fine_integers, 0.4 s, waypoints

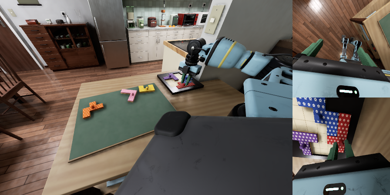R 298 -640 50, 1 1 -100, -96 27 0, 22. L 361 246 287, 0 0 -100, 0 -100 0, 110. Base. Head -55 42. Camera 198 -69 392, 43 -61 -67, -82 -57 0
29848,-63987,4956,-18971,24895,64,2166,36061,24572,28700,31402,22,-22,11000,0,0,0,-9610,7317

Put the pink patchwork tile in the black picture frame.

34620,-58208,7853,-21392,22928,54,2166,36037,24569,28718,31401,21,-21,11000,-47,-34,-2,-9608,7315
